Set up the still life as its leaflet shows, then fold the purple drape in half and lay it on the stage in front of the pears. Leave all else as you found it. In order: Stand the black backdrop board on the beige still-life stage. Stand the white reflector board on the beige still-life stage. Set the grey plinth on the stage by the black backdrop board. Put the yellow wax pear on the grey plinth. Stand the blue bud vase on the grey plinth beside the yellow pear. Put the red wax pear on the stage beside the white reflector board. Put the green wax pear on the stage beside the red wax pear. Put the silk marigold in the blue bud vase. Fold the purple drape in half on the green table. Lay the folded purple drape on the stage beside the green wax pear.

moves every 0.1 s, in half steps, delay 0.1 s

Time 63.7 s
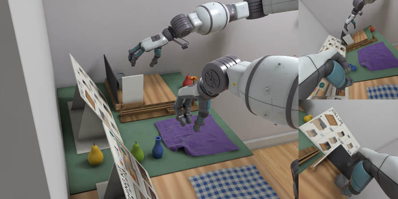C531 R496656591465591522411474463078t521508654i530607655m506608654e634604650 L534643453500600499557500418023t522464654i530420655m506420654e620571346

R507486394504486501500e469510474
R495496392504486501500e457514464
R491500393503488503500e453518458
R491502391503486503500
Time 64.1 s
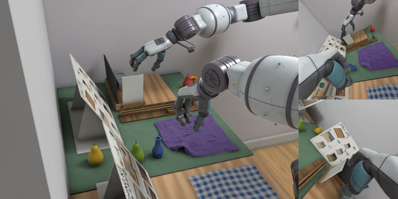C531 R496654567461590521415474453078t521508654i530607655m506608654e626607643 L534644453500600499557500418023t522464654i530420655m506420654e620571347

R491500393505486504500
R490500395505488504500
R490502395503486503500e453516447
R491500393503486503500e453510447
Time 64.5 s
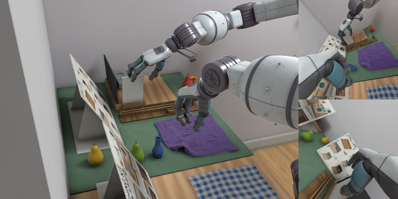C531 R493654544457588519421474444078t521508654i530607655m506608654e616611632 L534643453500600499557500418023t522464654i530420655m506420654e620571347

R490500395503486503500e455510442
R488500394503486503500e456512438
R484504395503488503500e455512434
R479512397503488503500e455512429
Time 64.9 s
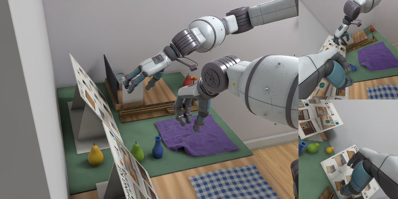C531 R491654524453587517427474437078t521508654i530607655m506608654e609613622 L534643453500600499557500418023t522464654i530420655m506420654e620571347

R468518402503490503500e456512425
R458528409503490503500e458512420
R449538416501492503500e462512415
R440540424501494503500e463508411
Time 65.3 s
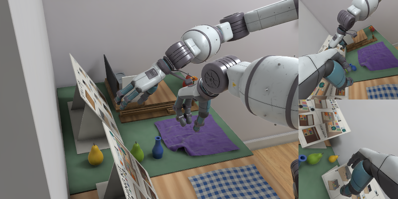C531 R483659503451585516433474431078t521508654i530607655m506608654e599616605 L534644453500600499557500418023t522464654i530420655m506420654e620571346

R438546428501494503500e466506408
R436548429e468504402
R433546430501496504500e470500397
R435548431501494503500
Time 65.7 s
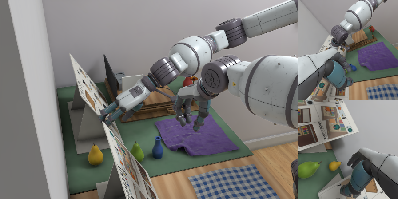C531 R467670485449585515436474428078t521508654i530607655m506608654e589616578 L534643453500600499557500418023t522464654i530420655m506420654e620571347

R438544434501494503500
R445540440
R459534454499498502500
R471522469499498502500e490482433
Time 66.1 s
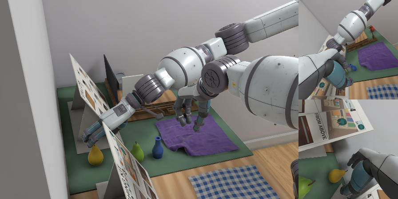C531 R456679471448584514438475426078t521508654i530607655m506608654e585614554 L534644453500600499557500418023t522464654i530420655m506420654e620571347

R483510488e493482466
hold
hold
hold
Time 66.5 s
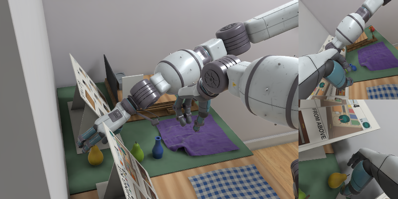C531 R453680470448584514438474426078t521508654i530607655m506608654e584611550 L534643453500600499557500418023t522464654i530420655m506420654e620571347

hold
hold
R500520500
R499540502
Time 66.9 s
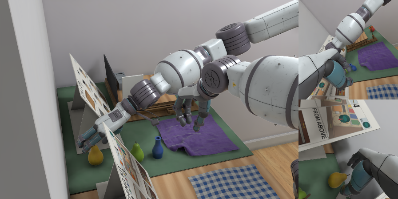C531 R453682470448584514438474426078t521508654i530607655m506608654e584612549 L534643453500600499557500418023t522464654i530420655m506420654e620571346

R500556500
R500556500501498503500 L500500500
R500548500
R500536500500500500500
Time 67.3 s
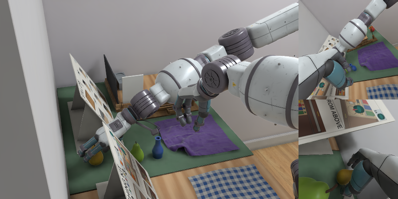C531 R453694470447584514439474425078t521508654i530607655m506608654e587616542 L534644453500600499557500418023t522464654i530420655m506420654e620571346

R501516498
R500504500
hold
hold
Ri500498500m500498500
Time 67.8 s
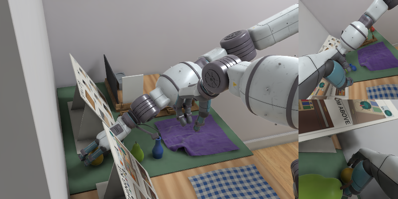C531 R453695470447584514439474425078t520509654i530607655m506608654e587616540 L534643453500600499557500418023t522464654i530420655m506420654e620571346

Rt501503500i500495500m500495500
hold
Ri500495500m500495500
Rt501504500i500495500m500495500
Ri500495500m500495500
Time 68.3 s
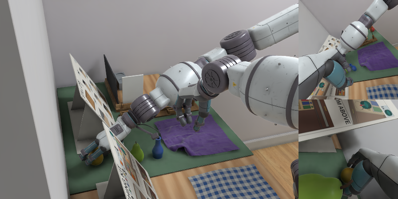C531 R453695470447584514439474425071t521510653i530601655m506602654e587616540 L534643453500600499557500418023t522464654i530420655m506420654e620571347

Rt501504500i500495500m500495500
Rt501504500i500495500m500495500
Rt500505500i500495500m500495500
Rt500505500i500495500m500495500
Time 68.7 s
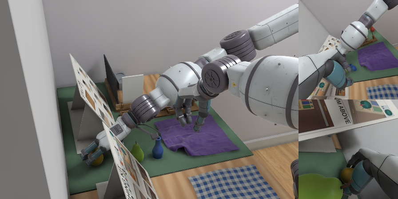C531 R453696470447584514439474425062t521514653i530596655m506596654e587616540 L534643453500600499557500418023t522464654i530420655m506420654e620571346

Rt500505500i500495500m500495500
Rt500505500i500495500m500495500
Rt500505500i500495500m500495500
Rt500500499i500500499m500495500
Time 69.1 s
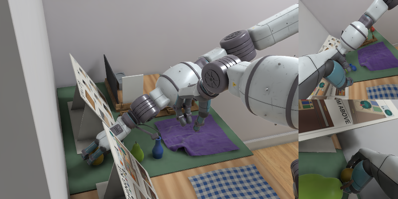C531 R453696470447584514439474425050t521519653i530590655m506590654e587616540 L534643453500600499557500418023t522464654i530420655m506420654e620571346

Rt500502500i500499500m499500500
Rt501506499i500497499m500500499
Rt501510499i500494499m500500499
Rm501498499
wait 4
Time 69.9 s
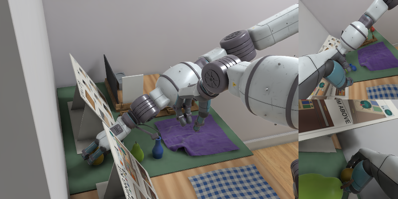C531 R453696470447584514439474425048t521520653i530589654m506589654e587616540 L534643453500600499557500418023t522464654i530420655m506420654e620571346

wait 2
R503478503
R509452505
R516428514
R527414520e491486599
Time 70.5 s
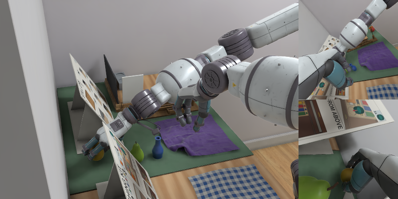C531 R455687471447584514439474425048t522520653i530589654m506589654e586616551 L534643453500600500557500418023t522464654i530420655m506420654e620571346

R534406524500502500500e492480601
R538408526e497478594
R539410526e500476585
R538408530e500470578
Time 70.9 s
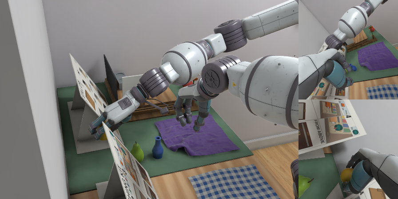C531 R462669476447583515438473426048t522520653i530589654m506589654e585613567 L534644453500600499557500418023t522464654i530420655m506420654e620571346

R538414543501502498500e504470580
R537426559499504497500e509474584
R531444576499504497500e517480586
R523462591501506498500e524484584
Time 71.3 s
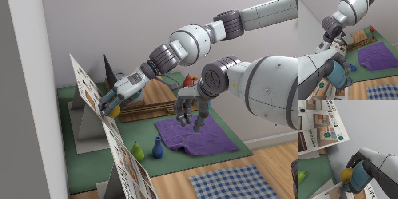C531 R471650489447583515437473427048t522520653i530589654m506589654e587606589 L534643453500600500557500418023t522464654i530420655m506420654e621571346

R518482600501508498500e529490582
R513494604500508500500e532494579
R510504605500506500500e535496576
R511502603501506498500e536494572
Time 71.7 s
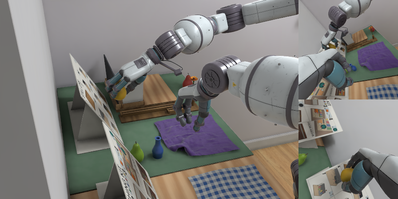C531 R474648511448583518433473430048t522520653i530589654m506589654e594605607 L534644453500600499557500418023t522464654i530420655m506420654e620571346

R511500603501508498500e538492568
R510502605501508498500e538492566
R511500603500508500500e541490565
R511500603500508500500
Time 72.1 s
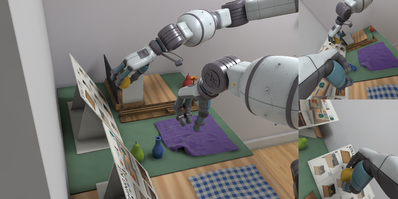C531 R477648534449584521429474434048t522520653i530589654m506589654e603603621 L534644453500600499557500418023t522464654i530420655m506420654e621571346

R511498603500508500500
R513500604501508498500
R513500604501508498500e542482555
R511500603500506500500e541480552
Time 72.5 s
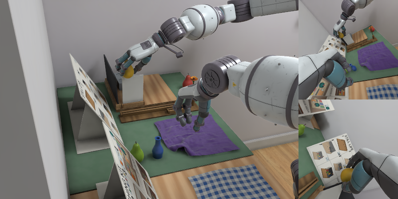C531 R479648554451584524426474438048t522520653i530589654m506589654e610602631 L534643453500600499557500418023t522464654i530420655m506420654e620571346

R511500603500506500500e542482549
R511502603500508500500e544484545
R511498603500508500500
R511502603501508498500
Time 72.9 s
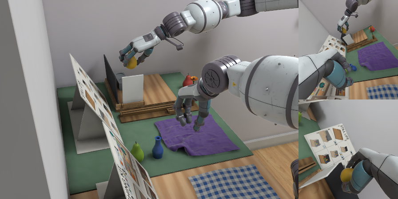C531 R481648580452584526423474443048t522520653i530589654m506589654e622597644 L534643453500600499557500418023t522464654i530420655m506420654e620571346

R509504603501508498500
R503512601500508500500
R488532589500506500500e516496514
R472556573500506500500e497506497
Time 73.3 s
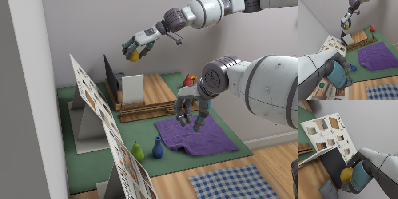C531 R482651601454584529419474447048t522520653i530589654m506589654e629595649 L534643453500600499557500418023t522464654i530420655m506420654e620571346

R457574544
R450582521
R453586507502502501500
R461582501
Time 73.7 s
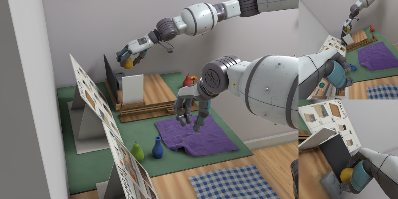C531 R472668608455584530418474449048t522520653i530589654m506589654e622601642 L534644453500600499557500418023t522464654i530420655m506420654e620571346

R475564500
R485542499t500507499
R496522499
hold
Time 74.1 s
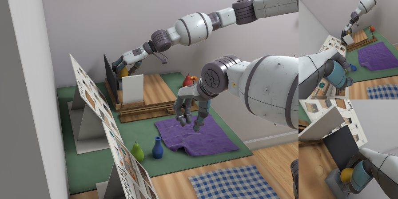C531 R468679609455584530418474449048t521520653i530589654m506589654e618606637 L534643453500600499557500418023t522464654i530420655m506420654e620571346

R501500498
hold
hold
hold
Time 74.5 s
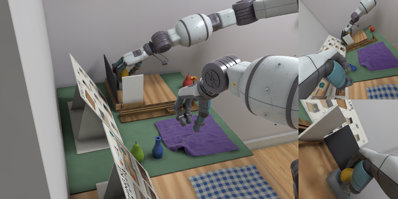C531 R468679608454584530418474449048t521520653i530589654m506589654e618607637 L534643453500600499557500418023t522464654i530420655m506420654e620571346

R498504499
R499508497498500499500
R499512497
R498512499
R498512499
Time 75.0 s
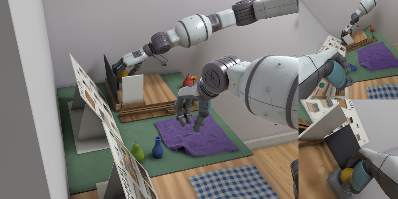C531 R468681608455584530418474449048t521520653i530589654m506589654e618608635 L534643453500600499557500418023t522464654i530420655m506420654e620571346

R500510500499500502500
hold
hold
hold
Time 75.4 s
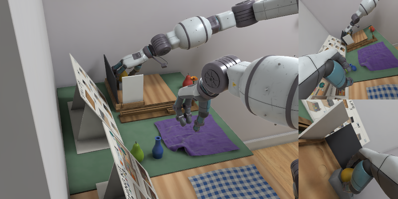C531 R468682608454584529418473449048t521520653i530589654m506589654e618609635 L534643453500600499557500418023t522464654i530420655m506420654e620571346

hold
Rt500504500i500497500m500499500
Rt501500500i500500501m500499500
Rt500499500i500501500m500501500
hold
Rt500499500i500501499m500502500
Rt500498500i500501500
Rt500495500i500505500m500506500
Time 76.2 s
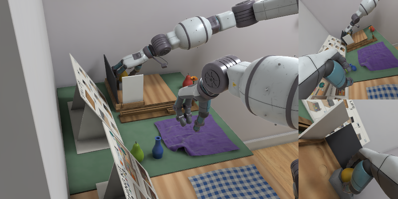C531 R468683608454584529418473449051t521519653i530591654m506591654e618609635 L534644453500600499557500418023t522464654i530420655m506420654e620571346

Ri500509500m500508500
Rt501498500i500507500
Rt501501500
hold
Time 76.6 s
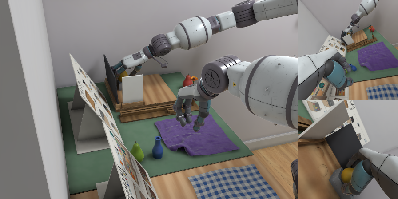C531 R468683608454584529418473449063t521515653i530599654m506598654e618609635 L534643453500600499557500418023t522464654i530420655m506420654e620571346

Rm500501500
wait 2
R511480493t500499500i500502500m500502500 L515500488
R526460486e522484527 L532500475
R548440483 L552498459
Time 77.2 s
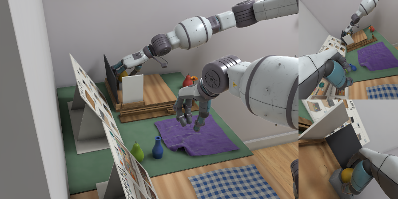C531 R469681607454584529418473449063t521516653i530599654m506600654e619609636 L535644453500600499557500418023t522464654i530420655m506420654e622571346

R566434481498502499500 L566498449
R580446471497506497500 L572502445
R585456458497510497500 L573500443
R583468444497514497500 L573500443
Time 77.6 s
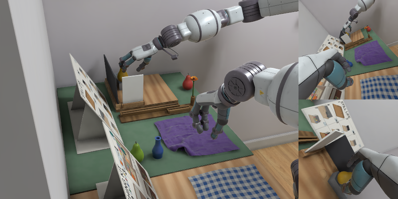C531 R484667601456585530417473452065t521516653i530601654m506601654e633606647 L550644441499600499557500418023t522464654i530420655m506420654e642568336

R581472437495518496500e533514514 L573500443
R579474432495518496500e521514507 L568502445501502498500
R574476428495518496500e511518498 L559500451
R563488416495520496500e492528480 L546500465
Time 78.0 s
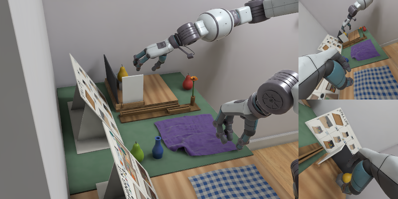C531 R500662590460586532412473462065t521516653i530601654m506601654e638609649 L564644430499600500556500417023t522464654i530420655m506420654e657565331

R547494406495522496500e473536463 L529500476
R527510397496522494500e453548441 L513504488
R508516393496522494500e440554424
R498522389494522494500e435554412
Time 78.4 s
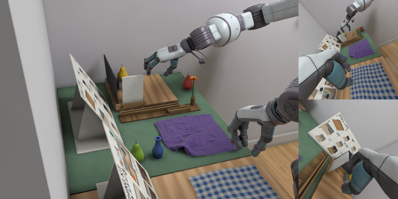C531 R511660568468589534406474479065t521516653i530601654m506601654e630619638 L572643424499600500556500417023t522464654i530420655m506420654e667563330

R496526391495522496500e435552406
R496522391495522496500e437546400
R496524391495520496500e443544396 L502500501
R493522392495520496500e446538392
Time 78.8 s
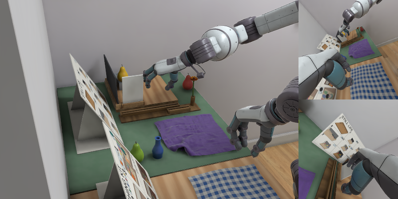C531 R511665548476591534403477494065t521516653i530601654m506601654e620628623 L571644424500600500556500417023t522464654i530420655m506420654e667563330

R495526392495520496500e452534390
R495524392497520497500e457528387
R494522394497520497500e460524384
R494524394495520496500e466520384
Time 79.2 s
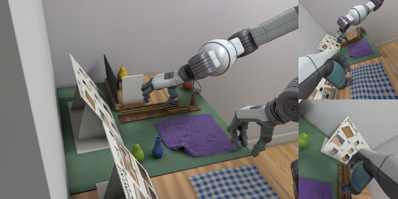C531 R510671522485593533403480512065t521516653i530601654m506601654e608636593 L571644425500600500556500417023t522464654i530420655m506420654e667563330

R494524394494520498500e471516384
R494522394494520498500e476510381
R496524397495520496500e480506381
R496520401494520498500e483498384
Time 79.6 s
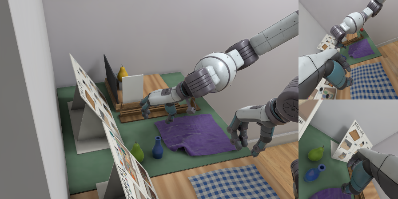C531 R509676499493595531405484528065t521516653i530601654m506601654e602639567 L571644425500600500556500417023t522464654i530420655m506420654e667563330

R496520408496518499500e488492394
R497514429496512499500e485482423
R497510453498508499500e481476457
R497504478e485482482
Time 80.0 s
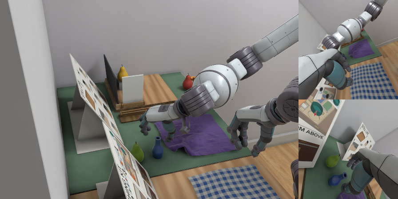C531 R509680481499596529409487540065t521516653i530601654m506601654e598635549 L571644424500600500556500417023t522464654i530420655m506420654e667563330

hold
hold
hold
R504518501e497496509
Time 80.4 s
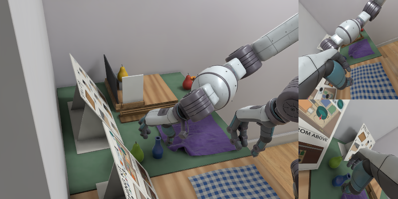C531 R508680479499596529410487541065t521516653i530601654m506601654e598634549 L571644425500600500556500417023t522464654i530420655m506420654e667563330

R506540502497500501500e492492516
R503554503e490486516
R501556503e494492506
R501546503
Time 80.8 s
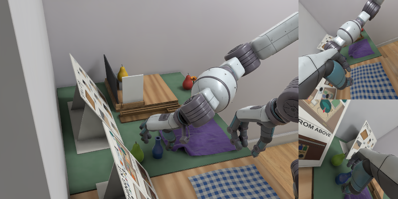C531 R509688479498596528410486541065t521516653i530601654m506601654e596633551 L571644424500600500556500417023t522464654i530420655m506420654e667563330

R503536499e498500499
R499516497e494492500
R500504500
hold
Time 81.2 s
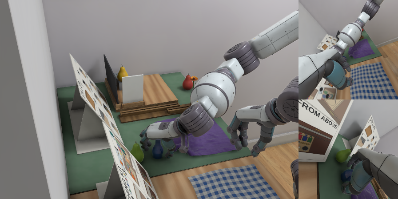C531 R509695479498596528410486541065t521516653i530601654m506601654e596632551 L571644424500600500556500417023t522464654i530420655m506420654e667563330

hold
Rt500502500i500498500m500499500
Rt500506500i500495500m500495500
hold
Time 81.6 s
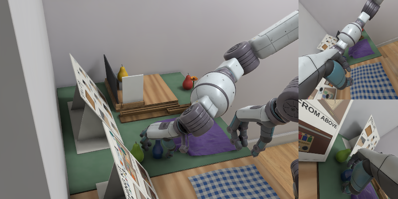C531 R510696480498596528410487541062t521517653i530599654m506600654e596632551 L571644424500600500556500417023t522464654i530420655m506420654e667563330

Ri500495500m500495500
Rt500503500i500495500m500495500
Rt500503500i500495500m500495500
Rt500503500i500495500m500495500
